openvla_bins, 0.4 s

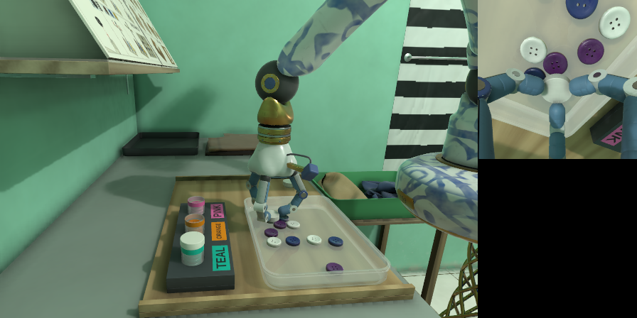R 61 110 575, -2 96 29, -99 1 -10, 28, tips 0 -23 132, 19 11 132, -18 10 132. Base. Camera 1092, 2 -96 -28

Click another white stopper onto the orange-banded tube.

121 98 115 128 118 125 24 128 128 128 128 128 128 129 128 128 128 128 128
